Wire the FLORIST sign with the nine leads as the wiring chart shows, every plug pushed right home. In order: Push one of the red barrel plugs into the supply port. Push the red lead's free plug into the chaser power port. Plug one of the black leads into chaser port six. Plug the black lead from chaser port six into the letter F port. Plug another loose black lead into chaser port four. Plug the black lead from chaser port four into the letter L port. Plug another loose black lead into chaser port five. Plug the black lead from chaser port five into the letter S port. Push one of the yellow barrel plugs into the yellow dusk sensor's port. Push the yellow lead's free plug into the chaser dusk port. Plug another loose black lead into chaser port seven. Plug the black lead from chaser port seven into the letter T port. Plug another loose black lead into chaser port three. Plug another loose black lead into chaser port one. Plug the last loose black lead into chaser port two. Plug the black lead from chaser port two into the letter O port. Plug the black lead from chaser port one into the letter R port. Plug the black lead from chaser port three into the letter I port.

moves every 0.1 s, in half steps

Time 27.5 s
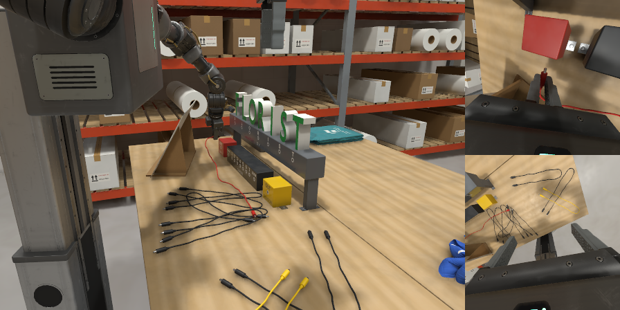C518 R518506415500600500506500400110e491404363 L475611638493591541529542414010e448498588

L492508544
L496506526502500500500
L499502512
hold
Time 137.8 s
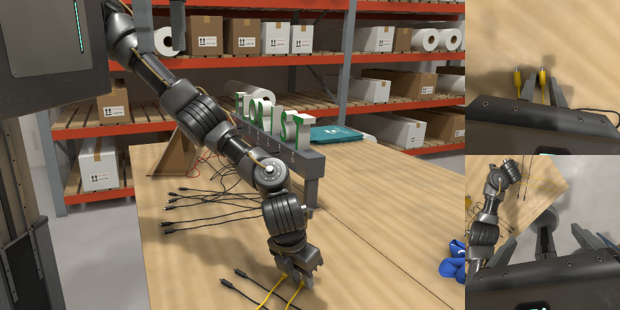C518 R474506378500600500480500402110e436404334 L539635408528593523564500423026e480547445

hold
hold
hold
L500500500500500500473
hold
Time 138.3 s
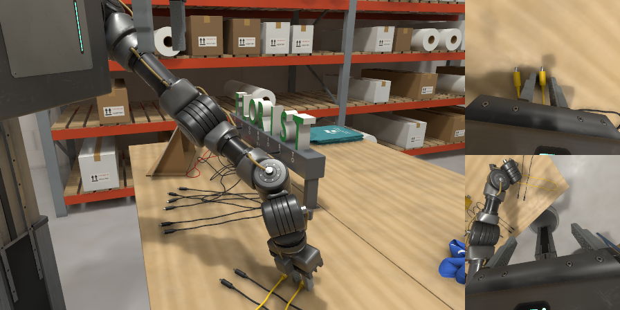C518 R474506378500600500480500402110e436404334 L539635408528593523564500423025e480547445

hold
hold
hold
hold
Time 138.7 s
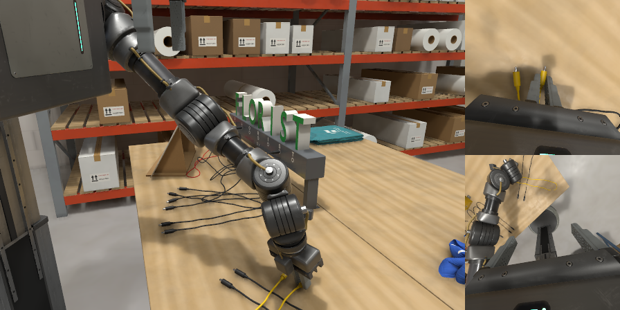C518 R474506378500600500480500402110e436404334 L539635408528593523564500423011e480547445

hold
hold
hold
L500494502
L500484502
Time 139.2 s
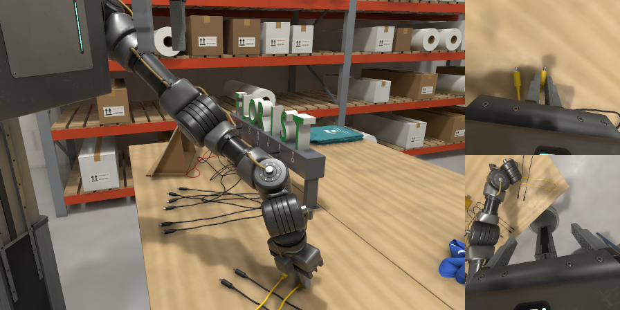C518 R474506378500600500480500402110e436404334 L539635408528593523564500423011e480547445

L498468500
L500456502
L507444511496502500500e511504537
L518442524494504498500
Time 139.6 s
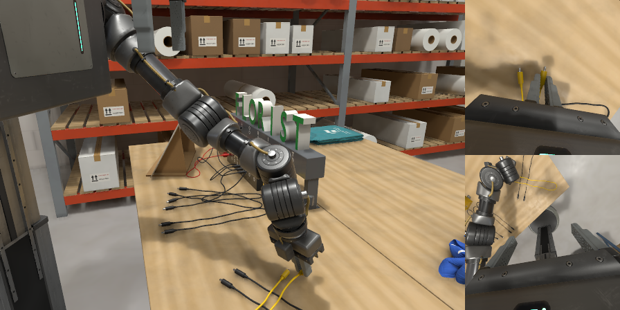C518 R474506378500600500480500402110e436404334 L540625409529593521563498423011e481549451

L536450547488508495500
L549466566485512493500
L563484587479518488500
L566496598477518486500
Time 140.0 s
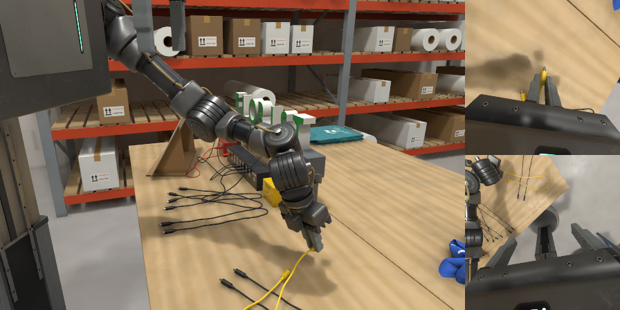C518 R474506378500600500480500402110e436404334 L550619423536593508555485418010e483551468

L552500605477514486500
L527498605477508486500e481506633
L493498606479498488500e461512637
L465494607479490490500
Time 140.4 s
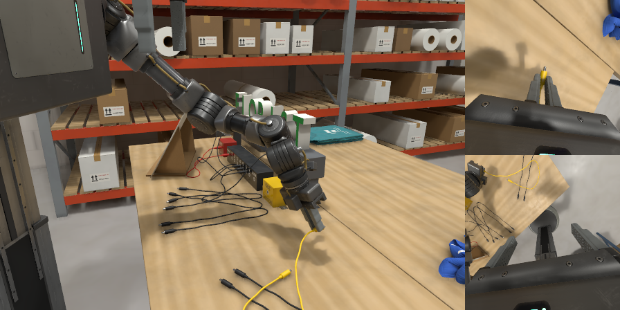C518 R475506378500600500480500402110e436404334 L553619443544589493551469420011e480552494

L445494610479482492500
L435494611480480494500
L430494613486482497500
L431490611492488497500e425482610
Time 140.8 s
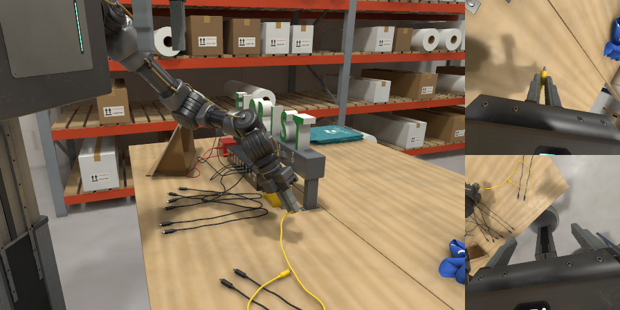C518 R474506378500600500480500402110e436404334 L541617465549587488559458431010e464555519

L429486610504498500500e439464605
L427484610514510503500
L422480612527520508500
L422478614535528513500
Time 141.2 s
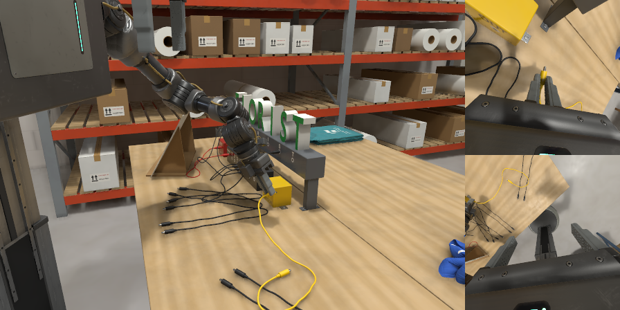C518 R474506378500600500480500402110e436404334 L528614484547588493555465424010e453546538

L422476612539532515500
L429478608537532517500
L446484598533528517500
L467490586527522514500
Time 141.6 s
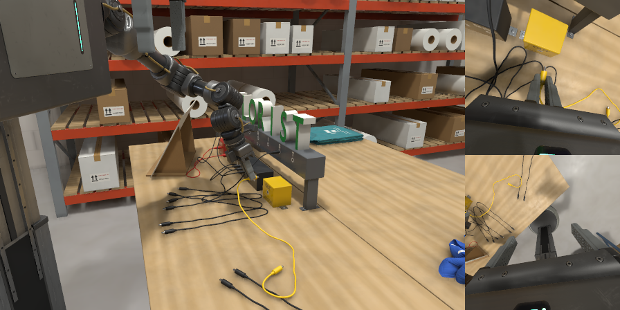C518 R474506378500600500480500402110e436404334 L514609505538592506539490409010e450533550

L493500562517514509500
L515506541511508507500
L522508522506504502500
L519508512
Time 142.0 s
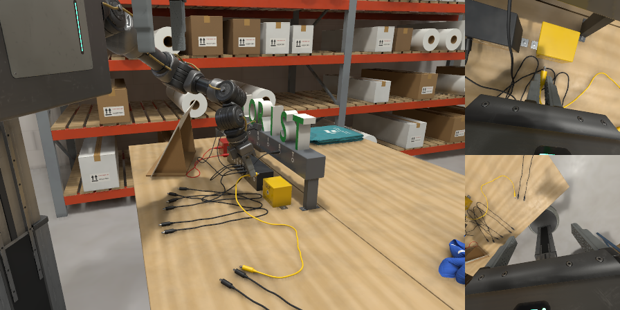C518 R475506378500600500480500402110e436404334 L515610515534593512533500406011e451530552

L512504505
hold
hold
hold
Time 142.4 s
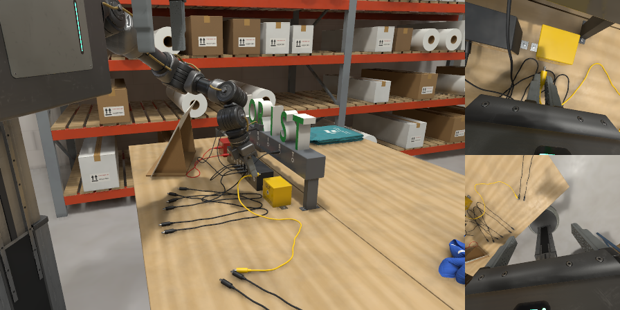C518 R474506378500600500480500402110e436404334 L516611515534593512533500406011e451531551

hold
hold
hold
hold
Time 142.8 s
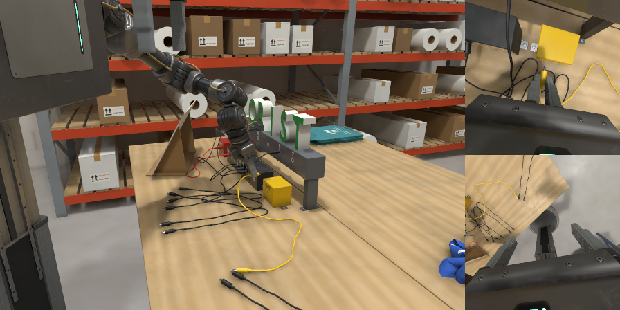C518 R475506378500600500480500402110e436404334 L516611515534593512533500406011e451531551

L500500498
hold
hold
hold
L502506496
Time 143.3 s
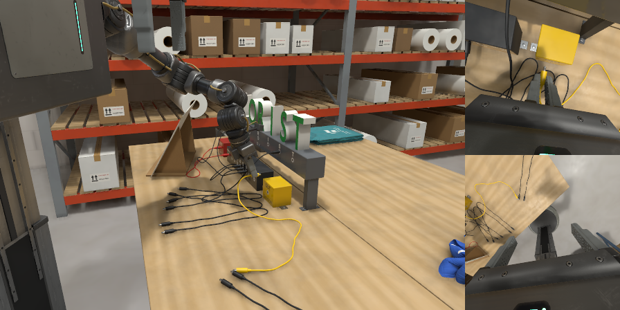C518 R475506378500600500480500402110e436404334 L517611515534593512533500406011e451531551

L502514494
L507528489
L509540487
L511550485
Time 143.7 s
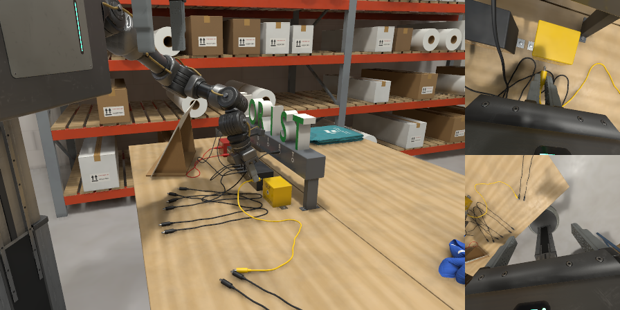C518 R474506378500600500480500402110e436404334 L518616513534593512533500406010e451535549

L513550485500502500500e506526478
L513544489e508520481
L514534495
L514522499
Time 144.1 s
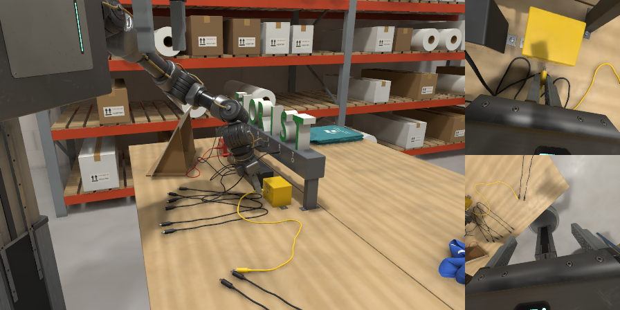C518 R475506378500600500480500402110e436404334 L521625511534593511532500405010e452539545

L514512503
L514506505
L516504505
L520502506
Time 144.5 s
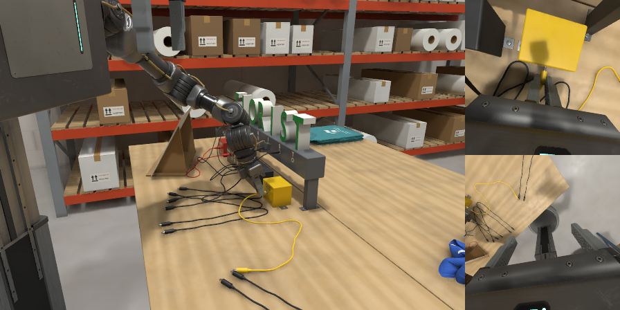C518 R474506378500600500480500402110e436404334 L523626512534593511532500405010e453540543

L521502508
L526502506
L525502508
L526502506
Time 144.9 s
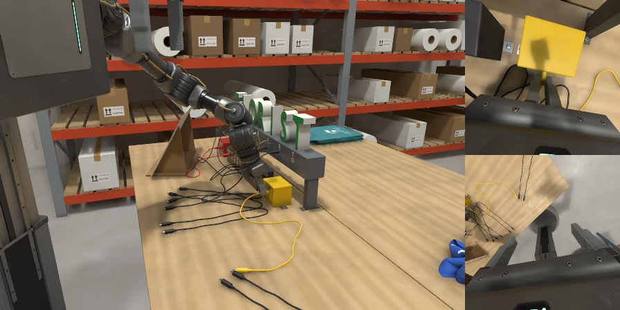C518 R474506378500600500480500402110e436404334 L525626513533594511532500405011e455540542

L522502506
hold
hold
hold
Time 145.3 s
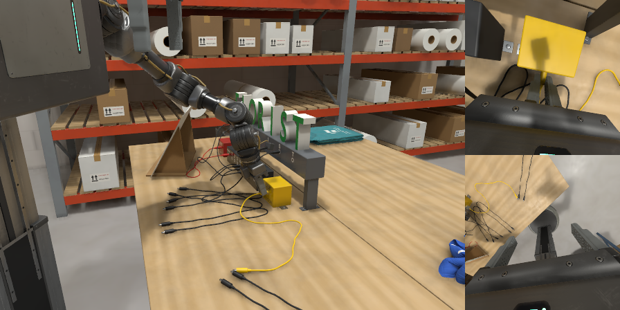C518 R473506378500600500480500402110e436404334 L525626513532594511532500405010e455541542

L514502503
L506502500500500496512
L504502498
L502502498500500498500
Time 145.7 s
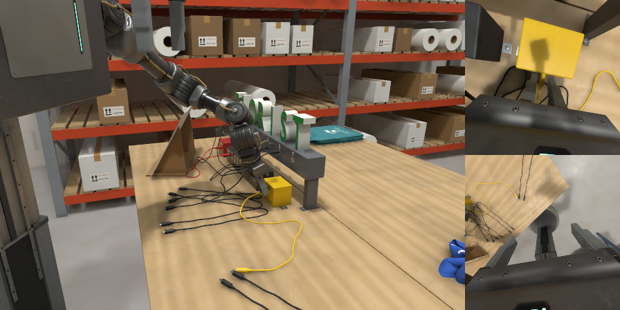C518 R475506378500600500480500402110e436404334 L526627512533594511532500405022e455541542

L496500500
hold
hold
hold
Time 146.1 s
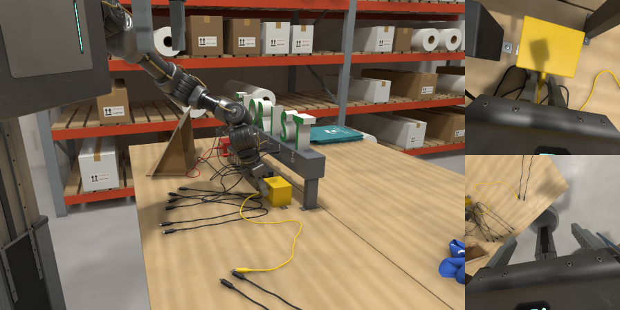C518 R474506378500600500480500402110e436404334 L525627512534593511532500405022e454541542

hold
hold
hold
L498492500
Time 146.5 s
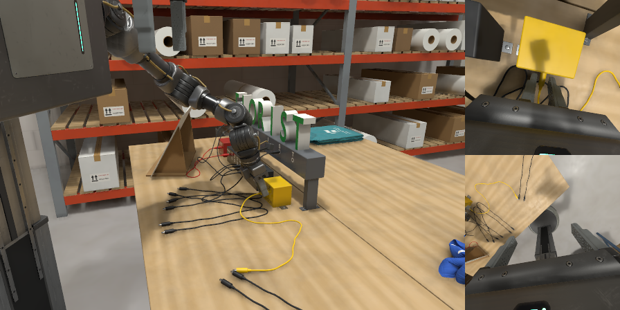C518 R475506378500600500480500402110e436404334 L525627513534593511532500405022e454541543

L494484498
L484474495498500506500
L471466488497500512500
L457452480494502520500
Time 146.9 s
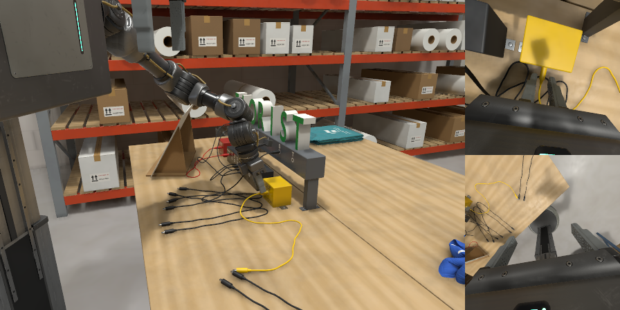C518 R474506378500600500480500402110e436404334 L523623512532594511532500405022e455539544

L444442471492508527500e532466507
L441432461493520532500e550448506
L446426451497534532500e564438499
L463426437502554526500e577432488
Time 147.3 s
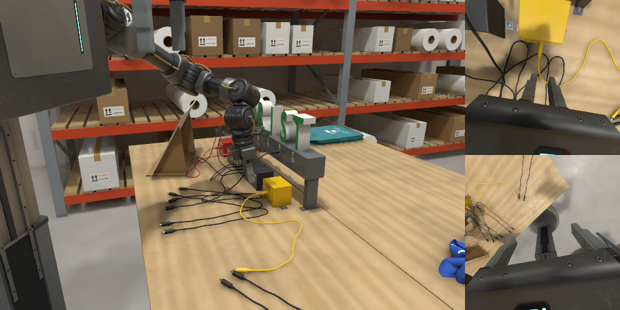C518 R474506378500600500480500402110e436404334 L512610504514599504520501402022e462530545

L478430428502568520500e586424477
L490444423503578516500e585430467
L494458421501584514500e580440454
L495478419501586512500e575448448
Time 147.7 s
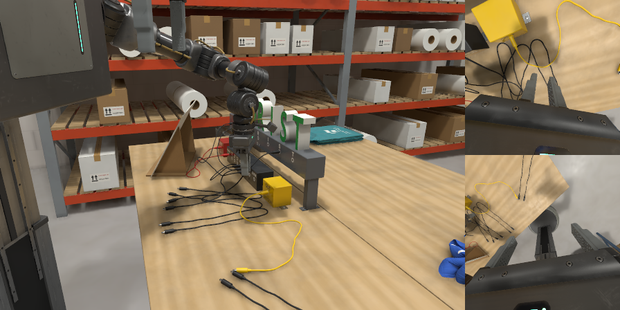C518 R475506378500600500480500402110e436404334 L509599489504600501470502405022e478517539

L497490419499586510500e573448440
L497498419497586510500e570448436
L499498420495586510500e568446427
L497498419493584509500e563448423
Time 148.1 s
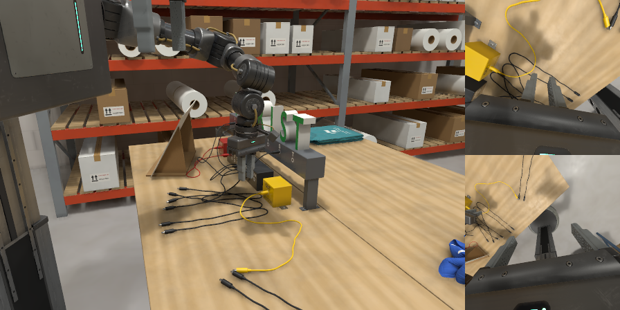C518 R474506378500600500480500402110e436404334 L508598473497600499422497438022e492507527

L497498419493584507500e550468426
L497498419491584507500e538488431
L497500419489586507500e532500430
L499500418488586505500e530498428
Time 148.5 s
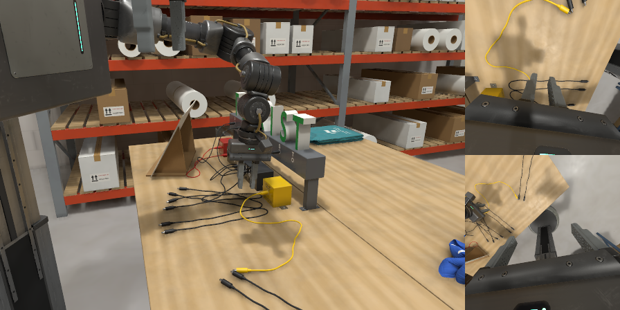C518 R474506378500600500480500402110e436404334 L508597459492600497402491484022e501503512

L499500418488586505500
L497500419488584505500
L497506419486584505500
L496522421484582505500
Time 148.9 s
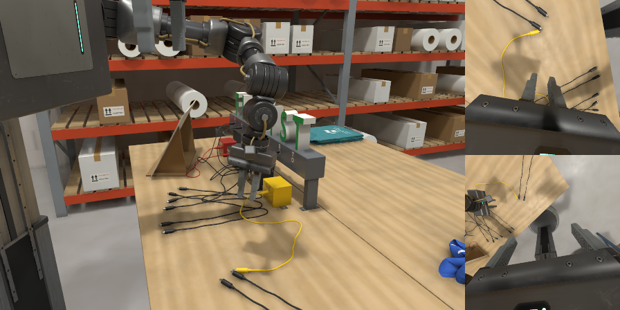C518 R475506378500600500480500402110e436404334 L507598441485599495413489548022e506503497

L498542424484578503500
L498566430484572503500
L497584434484568503500
L498588446486556501500
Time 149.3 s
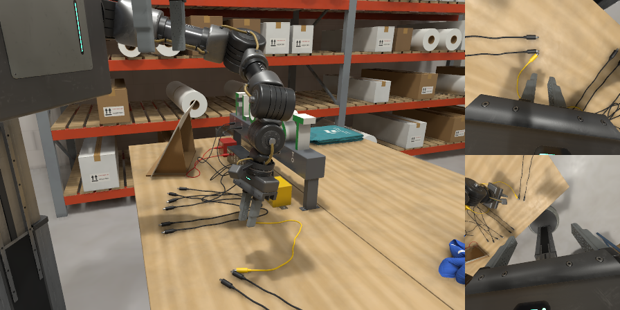C518 R474506378500600500480500402110e436404334 L507610427479598494448494585022e507510481

L499582458488542501500
L500562476492524499500
L501540488496512500500
L500518496498506498500
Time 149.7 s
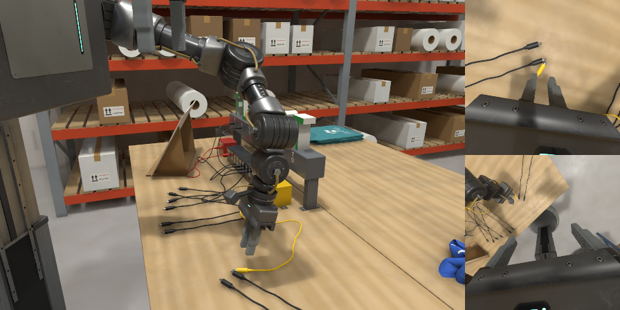C518 R475506378500600500480500402110e436404334 L507622421477597493467499594022e504518471

hold
hold
hold
L500500500
hold
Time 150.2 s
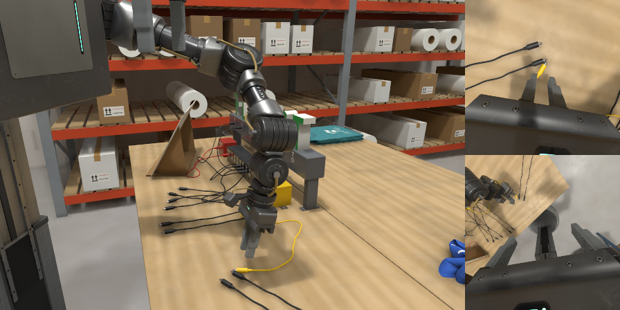C518 R474506378500600500480500402110e436404334 L507623421477597493468500595022e504518471

hold
hold
L500512498
L500524496
L499536494500498502500
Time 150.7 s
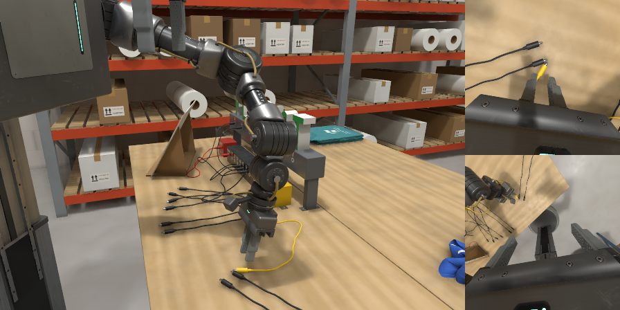C518 R474506378500600500480500402110e436404334 L507626420477597493468500595022e503520470

L500538494
L500536496498500500500
L500530498
L494524500
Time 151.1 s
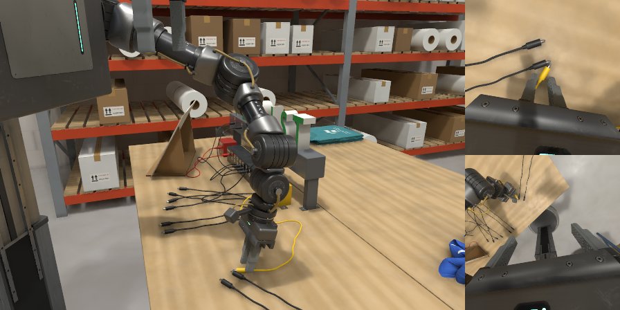C518 R475506378500600500480500402110e436404334 L507633420477597492467500595022e501525467

L490518499
L490512499
L490508499
hold
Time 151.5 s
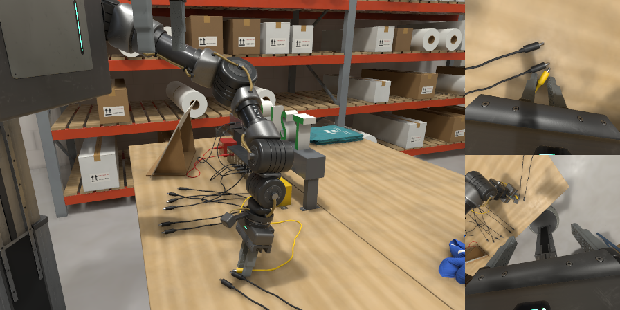C518 R474506378500600500480500402110e436404334 L505635419477597492467500595022e500527466

hold
hold
L500500500500500500477
hold
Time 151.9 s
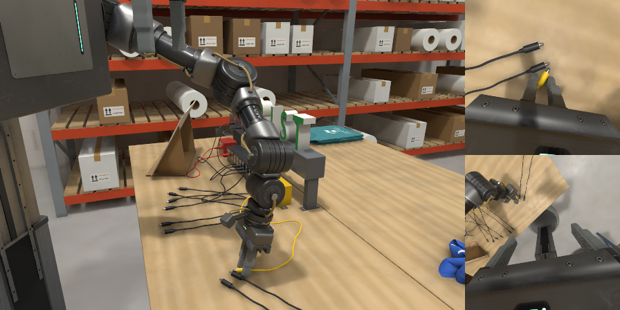C518 R474506378500600500480500402110e436404334 L505636419477597492467500595020e500527466

L500500500
hold
hold
hold
L500494500
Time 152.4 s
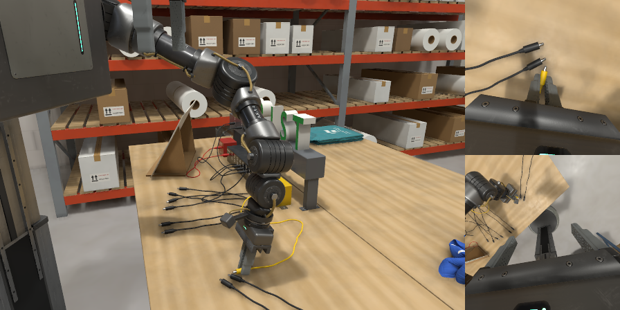C518 R474506378500600500480500402110e436404334 L505636419477597492467500595010e500527466

L500486500
L500468500
L500452502502498500500
L499434508502494500500
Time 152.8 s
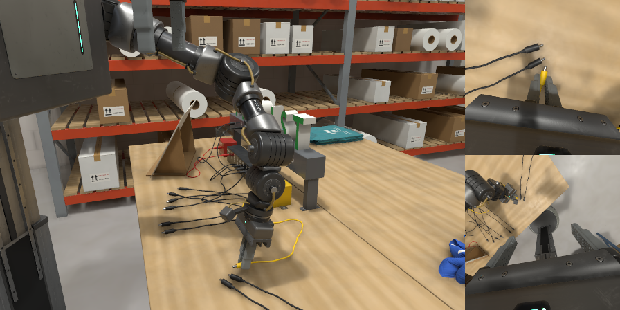C518 R475506378500600500480500402110e436404334 L505630419477597492467500594010e502524469

L499418518504488500500
L497406536506476499500
L496400552510464497500e518438578
L494404568512452495500e513434585
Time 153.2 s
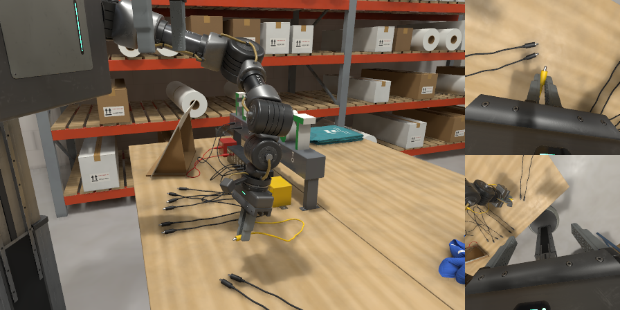C518 R475506378500600500480500402110e436404334 L505613426480598493453497588010e506513481

L493412580514442495500e505440589
L494430592515434493500e494456596
L494450598515430491500
L495472604515424491500
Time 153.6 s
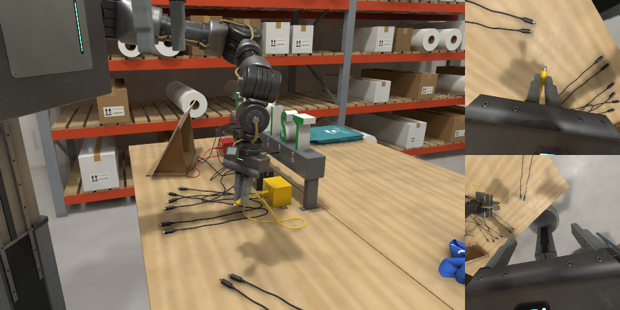C518 R474506378500600500480500402110e436404334 L504599440487599495424494565010e505503500

L493488608513420491500
L493498612511418489500
L493500612509416487500
L493500612507416485500
